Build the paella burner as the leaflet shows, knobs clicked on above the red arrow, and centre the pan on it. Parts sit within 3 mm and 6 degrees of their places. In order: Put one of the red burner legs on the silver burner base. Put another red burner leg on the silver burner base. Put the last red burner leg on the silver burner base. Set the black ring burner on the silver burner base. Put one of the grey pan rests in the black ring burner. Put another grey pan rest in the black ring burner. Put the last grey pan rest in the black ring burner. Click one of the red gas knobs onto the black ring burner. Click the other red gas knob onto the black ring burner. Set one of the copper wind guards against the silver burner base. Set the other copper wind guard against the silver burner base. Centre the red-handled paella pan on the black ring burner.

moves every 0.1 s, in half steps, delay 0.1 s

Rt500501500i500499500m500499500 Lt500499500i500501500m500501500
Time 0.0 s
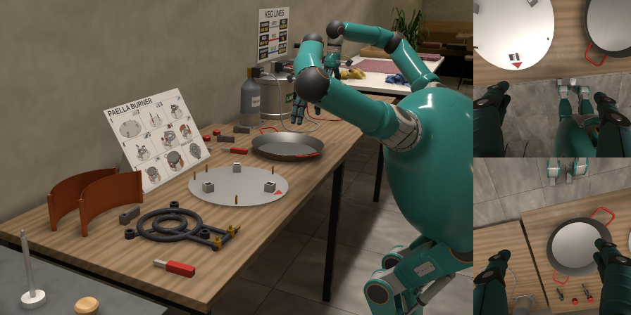C520 R595598720501600500441500419126t500425646i512574647m488574647e662554749 L560602633500600500559501581126t500575645i512426647m488426647e551562562

R513502510500502500500t500509500i500491500m500491500 Lt500491500i500509500m500509500
R534504523500506500500t500512500i500488500m500488500 L500496500t500488500i500512500m500512500
R556506536500510500500t500511500i500489500m500489500 Lt500489500i500511500m500511500
R570508546500512500500t500508499i500490499m500490499 Lt500491500i500511500m500511500
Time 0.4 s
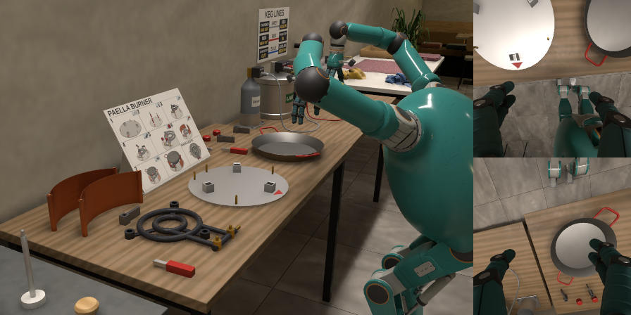C520 R600599723501600500439501421112t500435646i512564647m488564647e666555751 L560602633500600500559501581113t500566646i512436647m488436647e551562562

R577510554498514499500t500507500i500489500m500489500 Lt500493500i500511500m500511500
R583512556498514499500t500506500i500489500m500489500e593524521 Lt500494500i500511500m500511500
R588512560500514500500t500506500i500488500m500488500e598526514 Lt500494500i500511500m500511500
R588510558500516500500t500507500i500489500m500489500e593532510 Lt500494500i500511500m500511500
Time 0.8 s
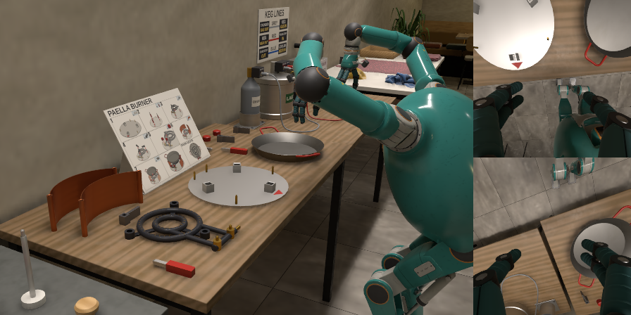C520 R618601735500600500431500428092t500443646i512552647m488552647e684560757 L560602633500600500559501581092t500557646i512448647m488448647e551562562

R587510557499516497500t500507500i500489500m500489500e588536506 Lt500493500i500511500m500511500
R586512559499514497500t500508500i500495500m500495500 Lt500492500i500511500m500511500
R579510554501514498500t500509500i500495500m500495500 Lt500491500i500512500m500512500
R571508549500512500500t500509500i500497500m500497500 Lt500491500i500512500m500512500
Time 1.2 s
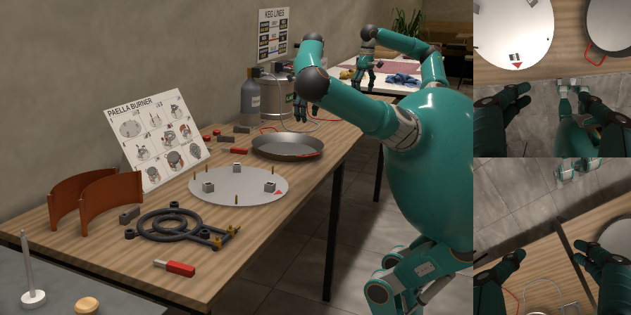C520 R637603748500600499423500437073t500451646i512541647m488541647e705568758 L560602633500600500559501581071t500549646i512461647m488461647e551562562

R549506533500508500500t500499500i500499500m500499500 Lt500491500i500512500m500512500
R521504513501504498500t500506499i500492499m500492499 Lt500491500i500506500m500506500
Rt500504500i500499500m500499500 Lt500489500i500505500m500505500
Rt500504500 Lt500488500
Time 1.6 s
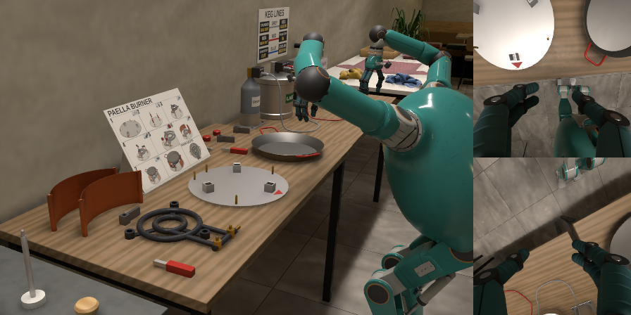C520 R646604754500600500419500441063t500457646i512537646m488537646e715574757 L560602633500600500559501581049t500538646i512472647m488472647e551562562

Rt500502500 Lt500496499i500505499m500505499
Rt500501500 Lt500496500i500501500m500501500
Lt500493498i500505499m500505499 B501502501
Lt500496500i500499500m500499500 B502505503
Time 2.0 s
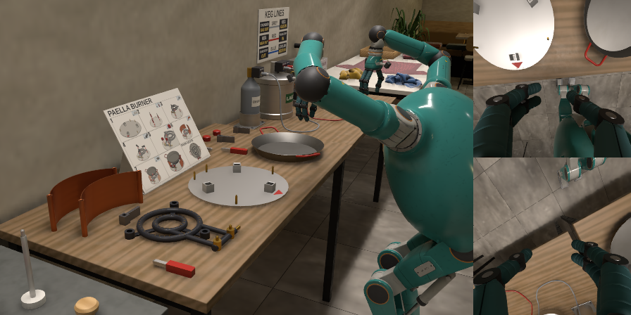C520 R646605754501600500419500441061t500460646i512538647m488538647e715574757 L560602633499600499559501581038t500531646i512475647m488475647e551562562

B503509505
B504512507
B505515509
B506518511
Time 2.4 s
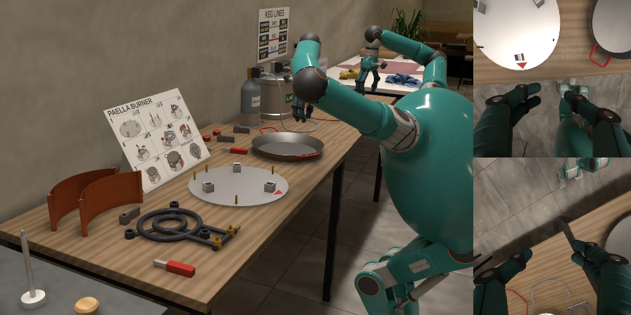C520 R640604751501600500420500439061t500460646i512538647m488538647e710574755 L556602629499600499558501582035t500527646i512475646m488475646e549562558

B507521513
B508524514
B508526515
B509528517
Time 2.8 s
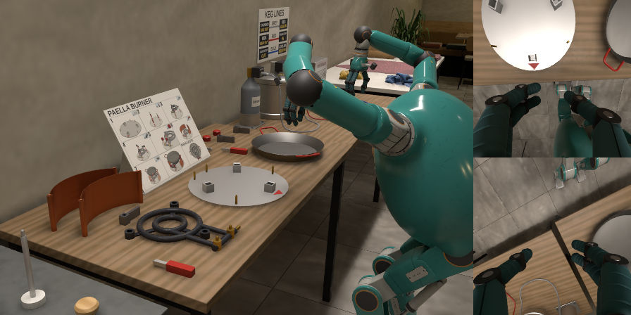C520 R626604743501600500423500436061t500460646i512538647m488538647e697574751 L547602618500600499554501584035t500527646i512475646m488475646e544562548

B510530519
B511533520
B511534520
B511536521
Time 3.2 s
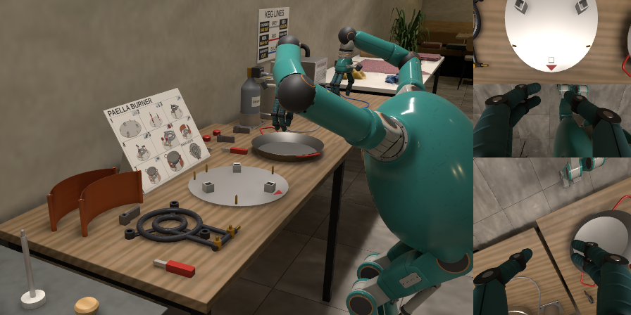C520 R608605732501600500427500432061t500460646i512538647m488538647e679574744 L536602602500600499549501587035t500527646i512475646m488475646e537562533

B512537522
B512538523
B512538523
B512539523
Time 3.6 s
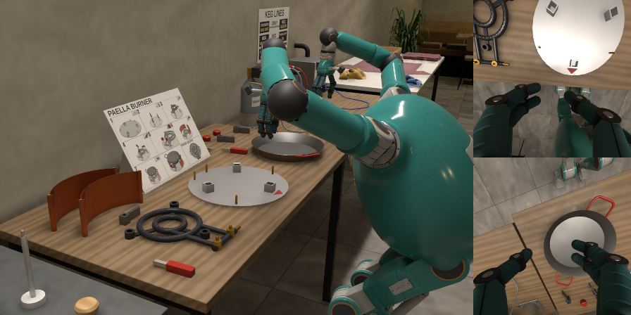C520 R586605717501600500432500427061t500460646i512538647m488538647e657574734 L524602583500600499543501590035t500527646i512475646m488475646e530562514

B512538523
B513538523
B513537523
B512537522
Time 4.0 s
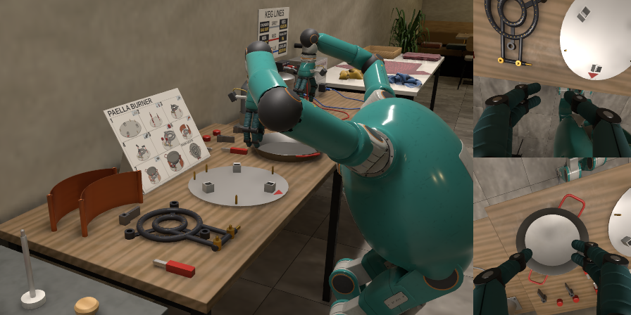C520 R566604700501600500437501422061t500460646i512538647m488538647e635573722 L513602562500600499537501593035t500527646i512475646m488475646e524562493

B511536521
B511534520
B510532520
B510531519
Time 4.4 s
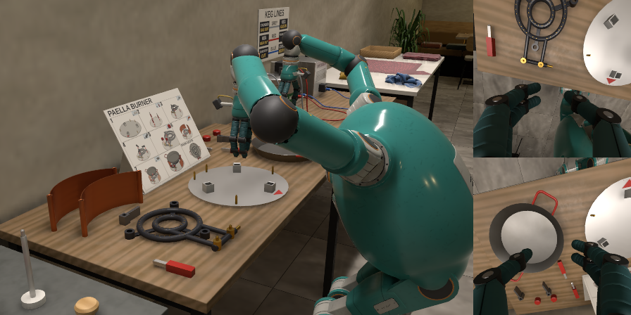C520 R548604683501600500442501418061t500460646i512538647m488538647e615573710 L505602542500600499530501595035t500527646i512475646m488475646e519562474

B509529517
B509526516
B508523514
B507521512
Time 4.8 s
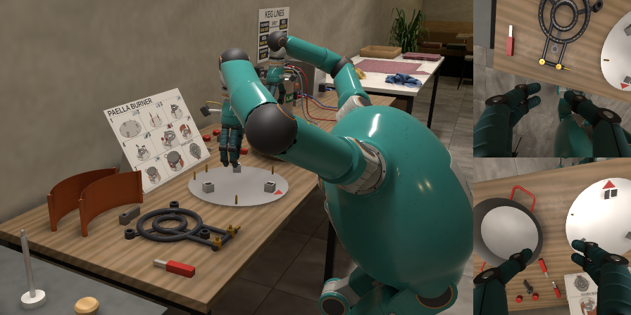C520 R534604669501600500447501415061t500460646i512538647m488538647e599573698 L499602525500600500525501597035t500527646i512475646m488475646e517562458

B506518510
B505514509
B504511507
B503508505
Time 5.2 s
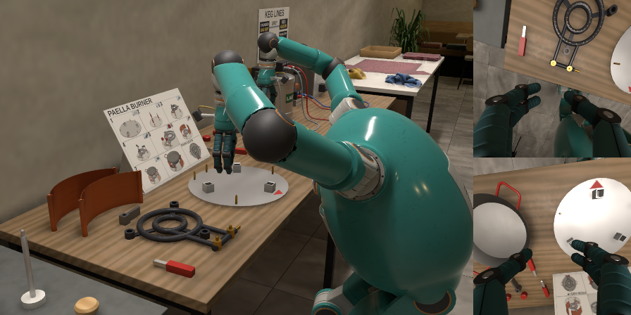C520 R527604660501600500449501414061t500460646i512538647m488538647e590573691 L495602515500600500522501597035t500527646i512475646m488475646e516562448

B501505503
hold
hold
hold
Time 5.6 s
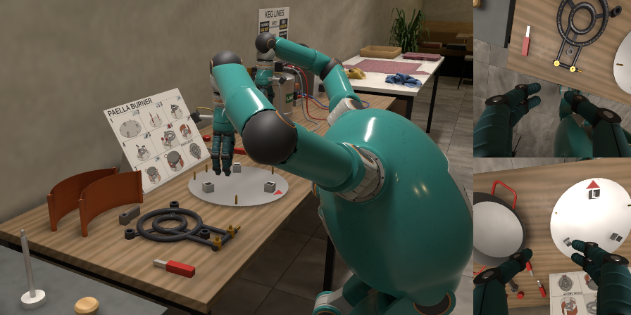C520 R525604658501600500450501413061t500460646i512538647m488538647e587573689 L495602513500600499522501598035t500527646i512475646m488475646e516562445

hold
hold
hold
hold
L475520483498504495500
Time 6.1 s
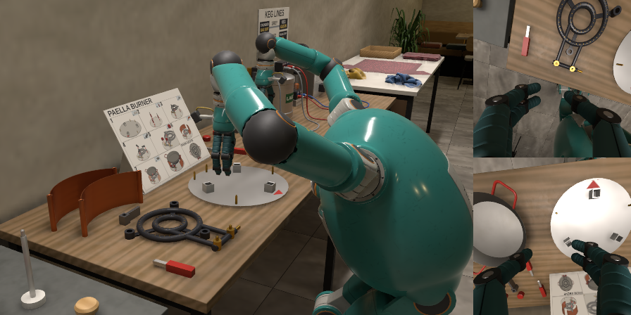C520 R525604658501600500450501413061t500460646i512538647m488538647e587574689 L495602513500600499522501598035t500527646i512475646m488475646e516562445

L445540464498508488500
L430554454498510484500
L425560452496510483500
L425568452494510482500
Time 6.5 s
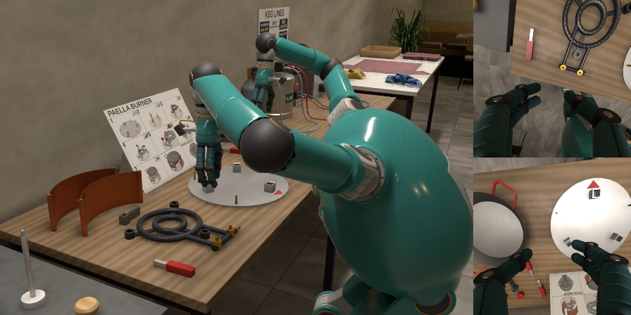C520 R525604658501600500450501413061t500460646i512538647m488538647e588574689 L485609507508600498527500596035t500527646i512475646m488475646e514566443

L430574456494512482500
L439582460493512484500e470518520
L445588464493510484500
L459588474493510486500
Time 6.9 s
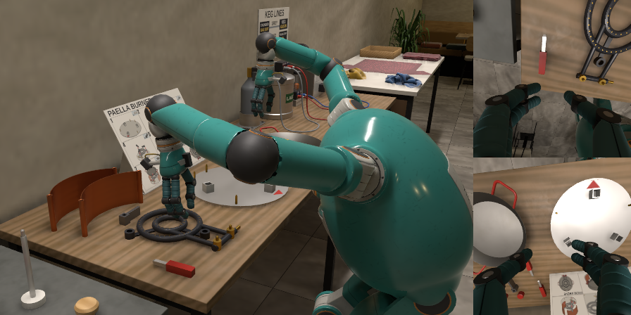C520 R525604658501600500450501413061t500460646i512538647m488538647e588573689 L471626497522597492535500594035t500527646i512475646m488475646e508571446

L476584486494510489500
L487572495497508492500
L496552498
L500528500498500499500
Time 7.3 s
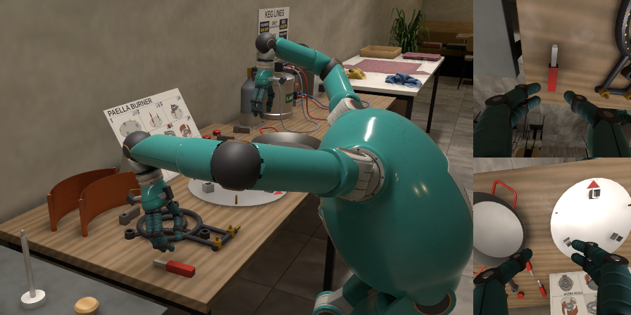C520 R525604658501600500450501413061t500460646i512538647m488538647e588573689 L465644493531594487541499591035t500527646i512475646m488475646e501578451

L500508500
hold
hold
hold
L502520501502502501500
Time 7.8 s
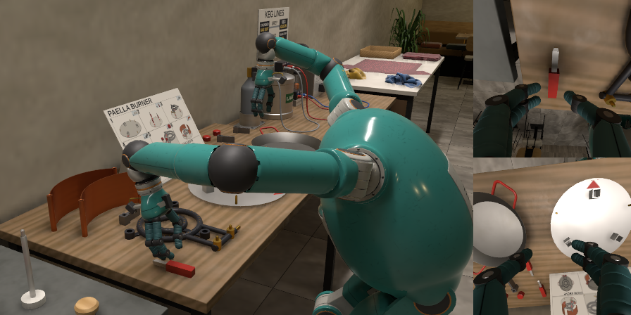C520 R525604658501600500450500413061t500460646i512538647m488538647e588573689 L464647493531594486541500591035t500527646i512475646m488475646e500579452

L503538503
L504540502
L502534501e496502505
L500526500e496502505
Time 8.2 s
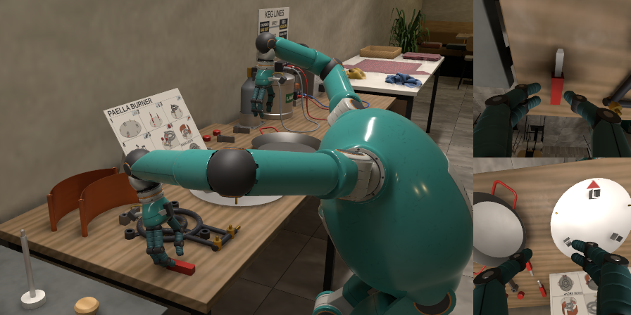C520 R525604658501600500450501413061t500460646i512538647m488538647e588573689 L465653493531594486542499591035t500527646i512475646m488475646e499581452

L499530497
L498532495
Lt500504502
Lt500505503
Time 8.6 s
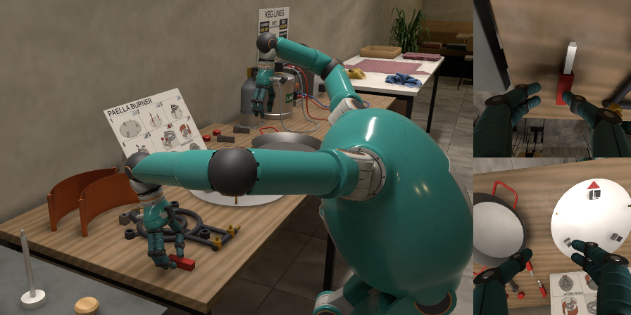C520 R526604658501600500450500413061t500460646i512538647m488538647e588573689 L465654494531594488543497590032t500524643i512475646m488475646e499581452

Lt500506504
L496524494t500506504
L497506497t500507504
L498482499t500507504
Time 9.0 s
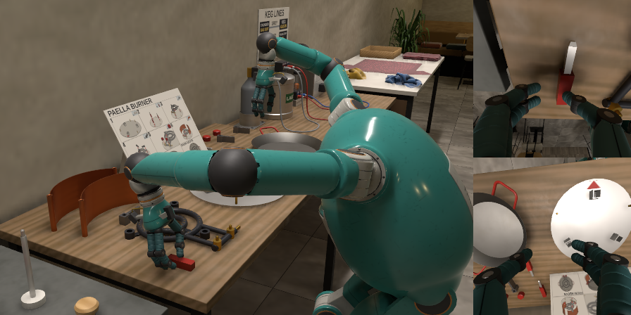C520 R526604658501600500450500413061t500460646i512538647m488538647e588573689 L465654494532594489543496590033t500524644i512475646m488475646e499581452

L500450504495500502500
L501422509t500499500
L500410504t500497498
L498414504498502499500t500496498e505470509
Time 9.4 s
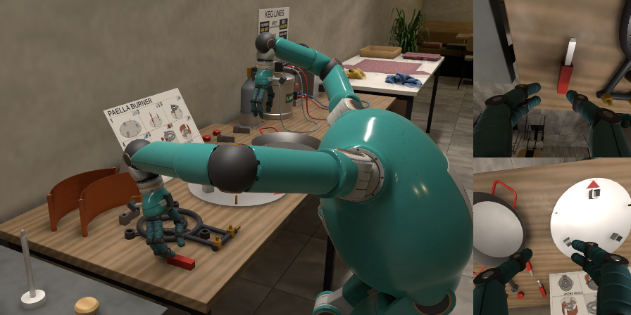C520 R525604658501600500450500413061t500460646i512538647m488538647e587574689 L465645494531594487542499591039t500531648i512475646m488475646e500578452

L499456519e494478519
L498502536
L499538530
L499558513500502500500
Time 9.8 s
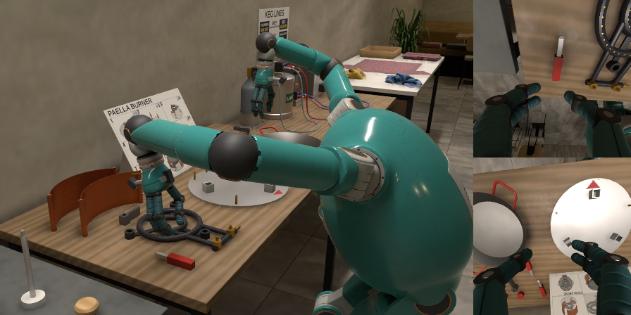C520 R525604658501600500450500413061t500460646i512538647m488538647e587573689 L465635498531594486543500590036t500527646i512475646m488475646e500574455

L499556502
L500546500
L500526500
hold
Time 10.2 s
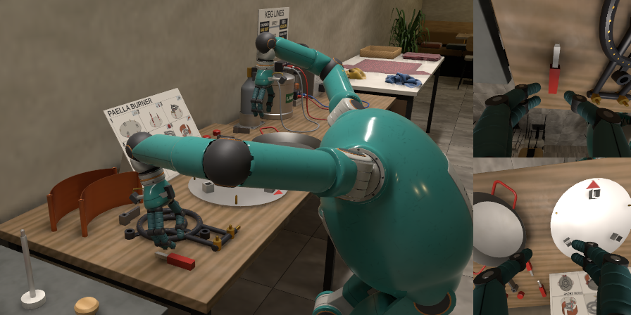C520 R525604658501600500450501413061t500460646i512538647m488538647e587573689 L465646500531594485544500590036t500527646i512475646m488475646e497578456

hold
L500500500
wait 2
L498520504500502500500
L500540506498504499500
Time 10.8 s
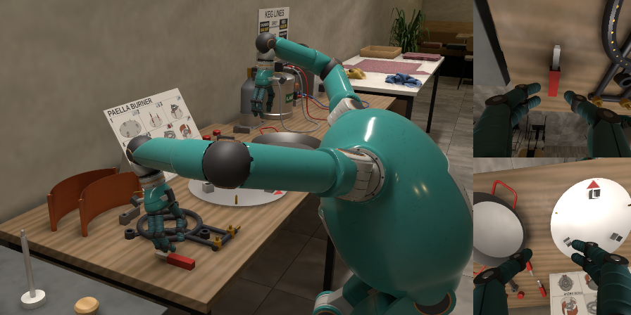C520 R525604658501600500450500413061t500460646i512538647m488538647e587573689 L465647500530594485544500590036t500527646i512475646m488475646e497578456

L500542504
L499536502500502500500
L499528502
L499522502
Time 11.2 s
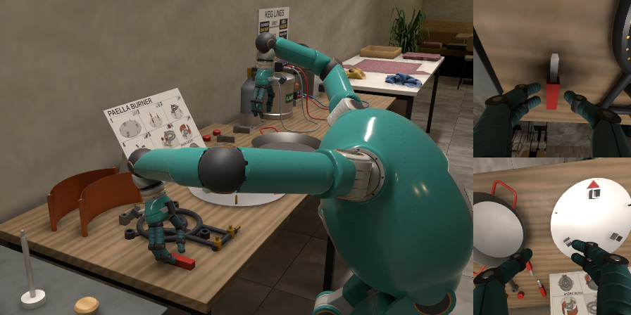C520 R525604658501600500450500413061t500460646i512538647m488538647e587573689 L465656501531594484546500589036t500527646i512475646m488475646e495582458

L500512500
hold
hold
Lt500495500i500504500m500505500
hold
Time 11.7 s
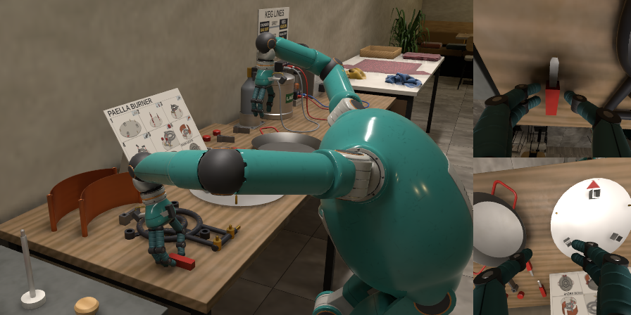C520 R525604658501600500450500413061t500460646i512538647m488538647e588573689 L464658501530594484546501589035t500527646i512475646m488475646e495583458

Lt500495500
Lt500495500i500504500m500505500
Lt500495500i500504500m500505500
Lt500495500m500505500
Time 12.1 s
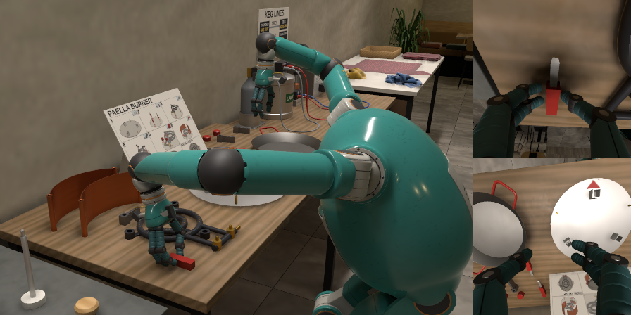C520 R525604658501600500450500413061t500460646i512538647m488538647e587573689 L464658501530594484546501589025t500521646i512477646m488480647e495583458

Lt500495500i500504500m500505500
Lt500499500i500504501m500505500
Lm500500499
Lt500501499i500504500m500500499
Li500505500
